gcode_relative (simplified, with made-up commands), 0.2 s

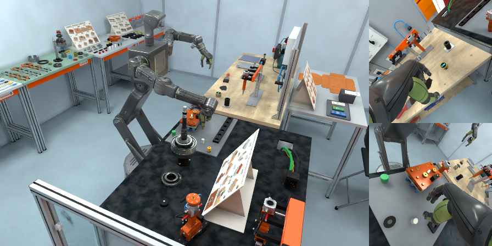R 541 -305 970, -3 -2 -100, -44 90 0, 31, tips 15 24 125, 24 69 126, 6 69 125, -10 40 65, -21 39 59. L 316 397 1066, 0 0 -100, -99 17 0, 34, tips 15 -13 124, 15 -80 125, 6 -43 74, -10 -40 66, -21 -39 60. Base. Camera 940 -1587 1834, -31 78 -54, 92 39 3

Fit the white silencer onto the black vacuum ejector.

T1 G91 G1 X13.2 Y-23.5 Z-19.0 A-0.2 B-0.4 C-14.5 S30.5
T1 M100 (ring) 0.0 1.0 0.2
T2 G91 G1 X0.0 Y0.0 Z0.0 A0.0 B0.0 C0.0 S33.8
